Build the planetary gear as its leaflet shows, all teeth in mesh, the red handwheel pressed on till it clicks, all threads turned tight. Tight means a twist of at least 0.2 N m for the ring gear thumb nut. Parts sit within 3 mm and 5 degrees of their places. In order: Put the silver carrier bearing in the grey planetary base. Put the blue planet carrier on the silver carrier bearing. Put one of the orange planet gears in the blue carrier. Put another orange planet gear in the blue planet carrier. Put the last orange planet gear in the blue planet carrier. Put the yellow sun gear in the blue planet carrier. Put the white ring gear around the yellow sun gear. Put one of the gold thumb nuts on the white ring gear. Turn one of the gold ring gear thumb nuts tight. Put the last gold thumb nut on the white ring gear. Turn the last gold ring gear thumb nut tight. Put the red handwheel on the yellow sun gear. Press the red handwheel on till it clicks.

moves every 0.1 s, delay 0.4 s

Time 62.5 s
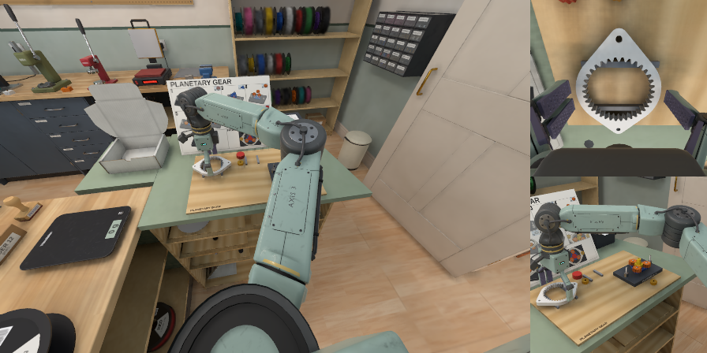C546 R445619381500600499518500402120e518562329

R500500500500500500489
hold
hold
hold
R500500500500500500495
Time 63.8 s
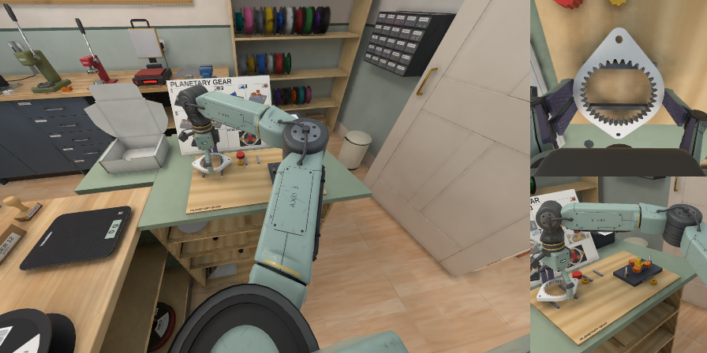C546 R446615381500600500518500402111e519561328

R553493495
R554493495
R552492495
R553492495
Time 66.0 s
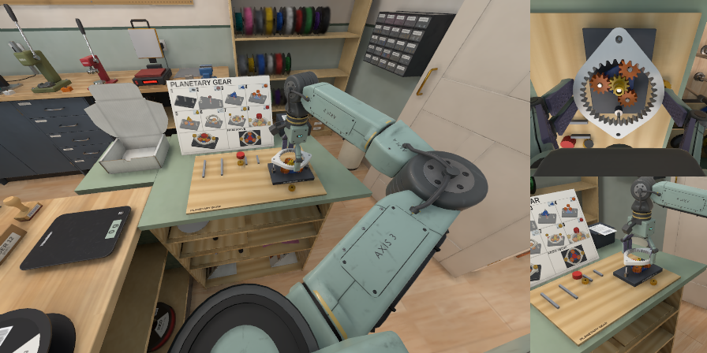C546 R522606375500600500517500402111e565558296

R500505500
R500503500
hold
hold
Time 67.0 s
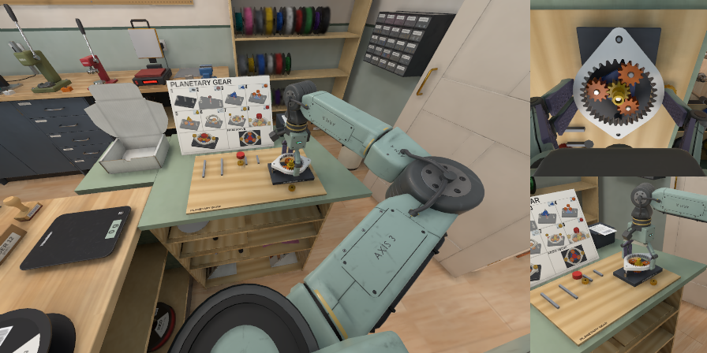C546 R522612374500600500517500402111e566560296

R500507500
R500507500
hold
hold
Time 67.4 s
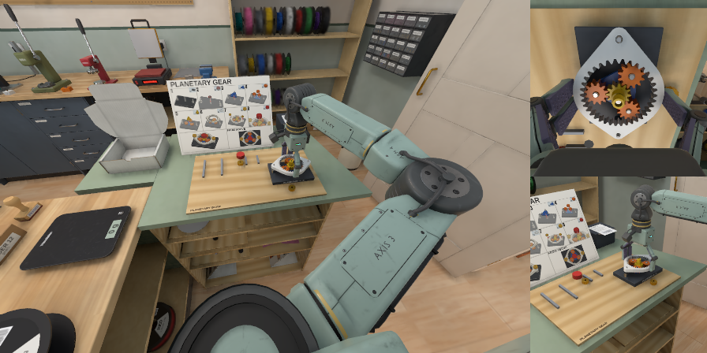C546 R522614374500600500517500402111e566561296

R500501500500500501510
R500501500500500501508
hold
hold
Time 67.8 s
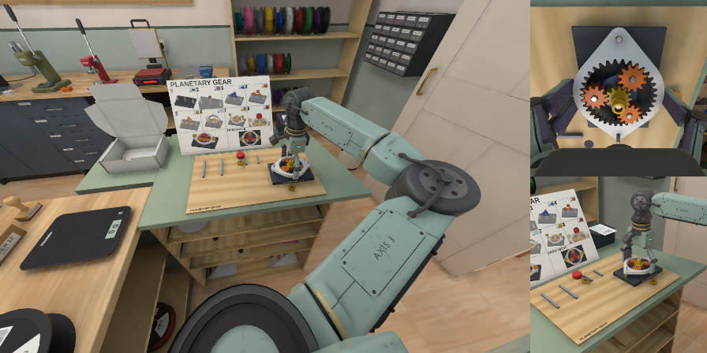C546 R522616375500600500517500402111e566562296

hold
hold
R500484499
R500471496501498499460
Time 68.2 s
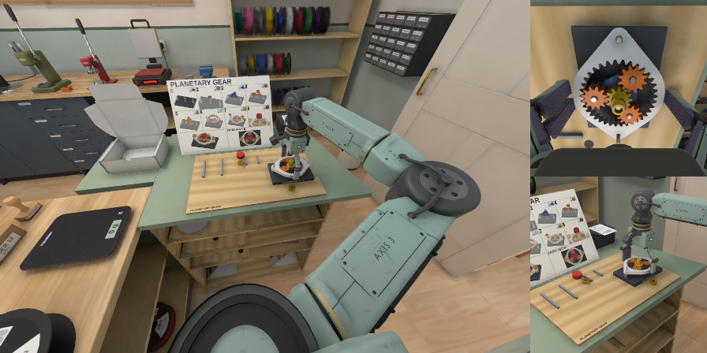C546 R522616375499600500517500402119e566563296

R499474488504492498460
R498483480507486497460
R498490477508483497460
R498493476508483496460
R498495476507484496460
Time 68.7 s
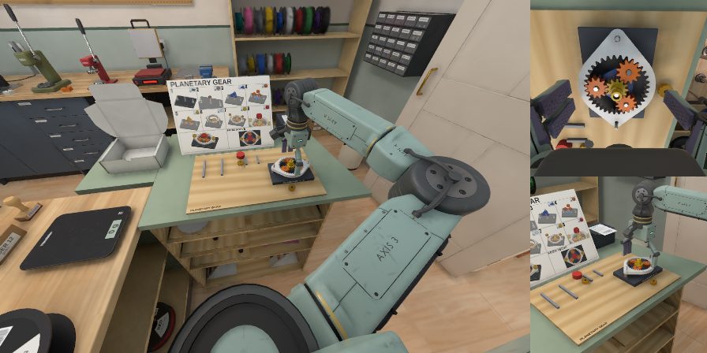C546 R522608373500600502520502402117e566560295

R498495477507484496460
R497495476507483495460
R498495476507483494465
R498496477506484494500
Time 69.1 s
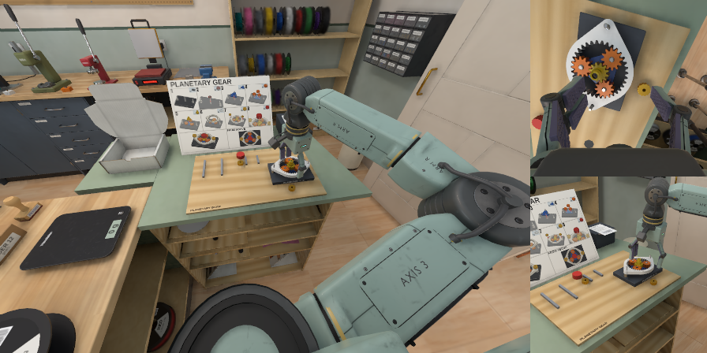C546 R521604363504599515544512411085e572557284

R498496477506485493500
R498496480505487494500
R499497486503487494500
R499499493499474490500
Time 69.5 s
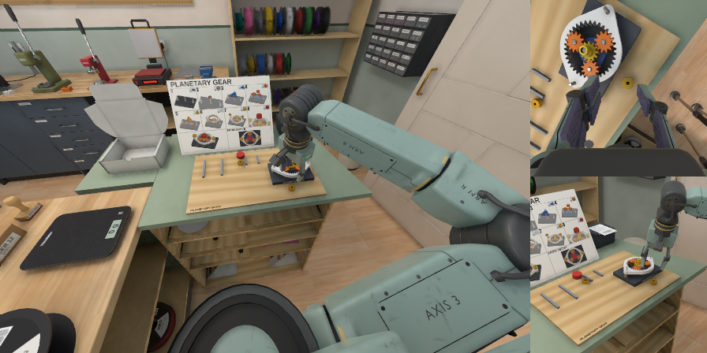C546 R520601352507596528566516427049e577558272

R500500498496459484500
R500500500495452481500
R500500500495453482500
R500500501497470489500
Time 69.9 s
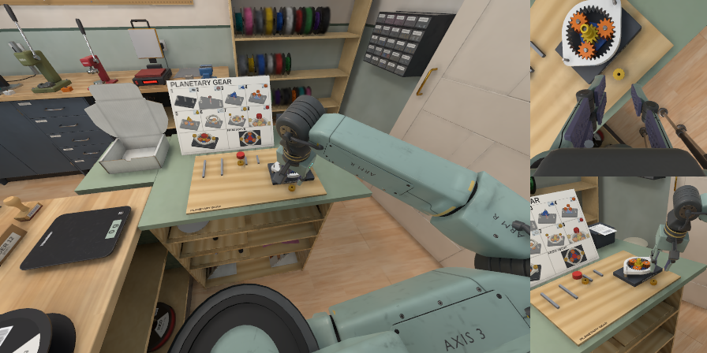C546 R520600344509593536584512447036e580559263

R500500501499490496500
hold
R500500500500500500500
hold
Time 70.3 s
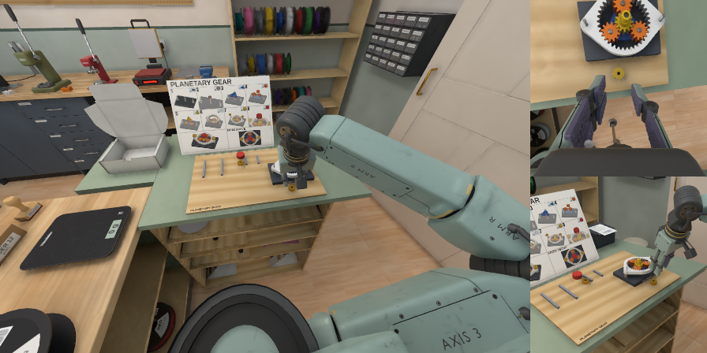C546 R520600344509593536599487511036e580561263

R500501500499500500500
R501507504495500501500
R502513508490500503500
R503520511486500504500
R504523513483500504500
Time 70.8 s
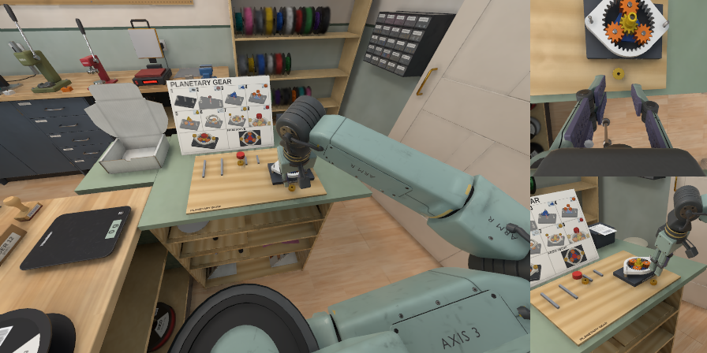C546 R520600344509593536598485514036e580561263

R504524513483500504500
R503525512484500504500
R502523508490500503500
R501519503496500501500
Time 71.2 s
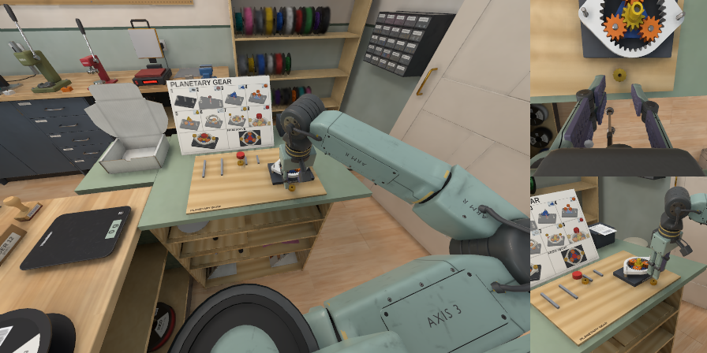C546 R521607348505598520598492516036e579562270

R500510500
R500503500
hold
hold
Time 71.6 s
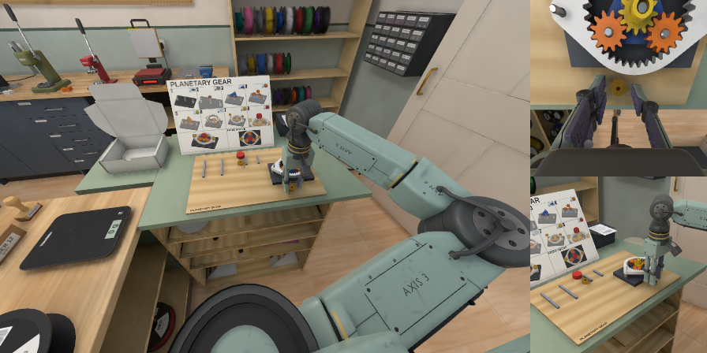C546 R522617352500600500598500517036e576567280

R500499500500500500487
hold
hold
hold
hold
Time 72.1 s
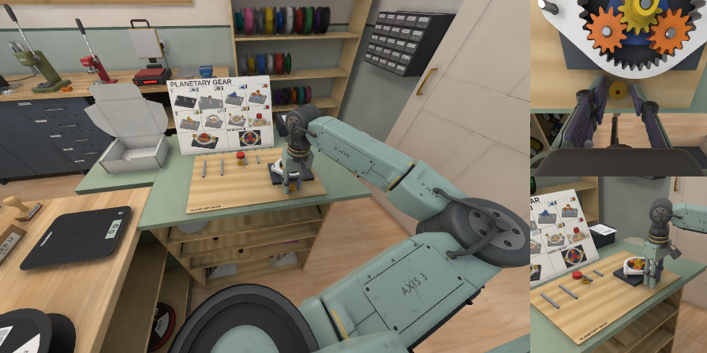C546 R522619352500600500598500517036e576568281

hold
R500498500
R500486500
R499472502
R491465510
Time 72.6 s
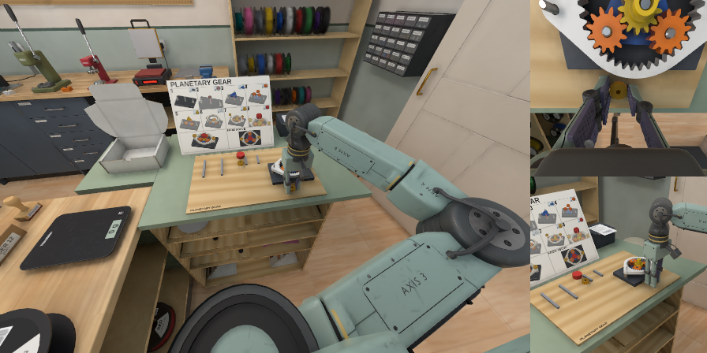C546 R522618352500600500598500517025e576568281

R483467520
R474478531
R470491537500500500493
R475500531
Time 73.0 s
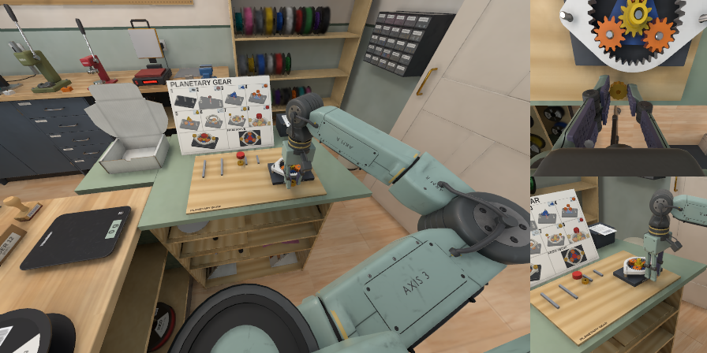C546 R521610353500600500598500517025e575565281

R483502521
R491501511501501500504
R495501506
R498501503
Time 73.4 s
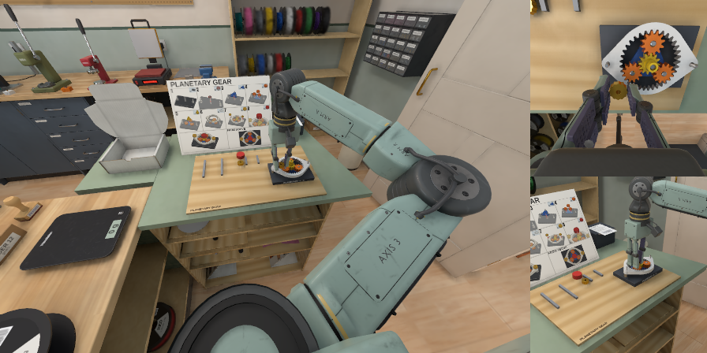C546 R510602367500600499598500518025e566559295

hold
R500500501
hold
hold
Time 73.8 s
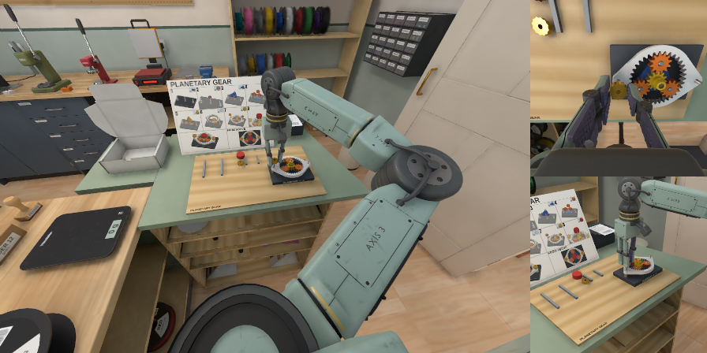C546 R506603371500600500599500517024e561559301

hold
R500503499
R500506500
R500507500
R500506500
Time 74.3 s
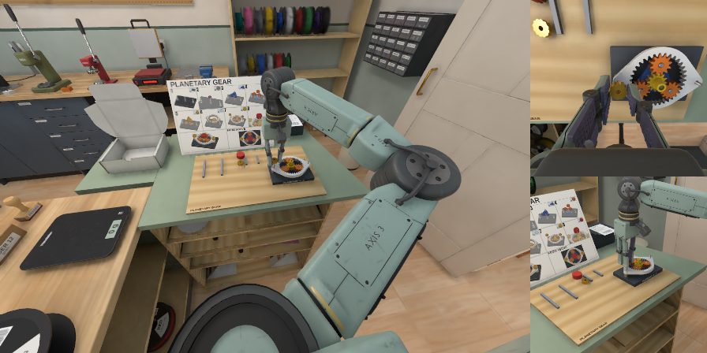C546 R506603372500600500599500517024e561559301

R500505500
R500505500
R500505500
R500503500
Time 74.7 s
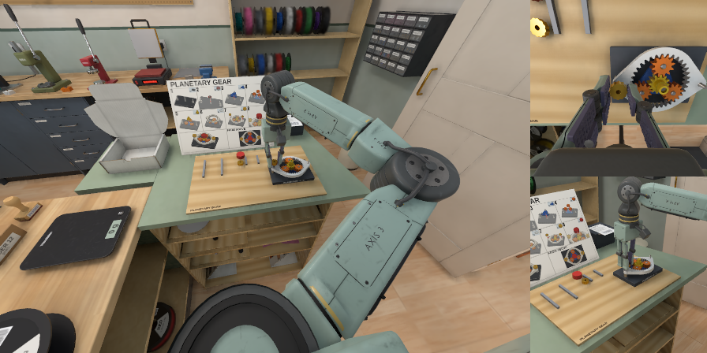C546 R506605372500600500599500517024e561560301

hold
R500502500
hold
hold
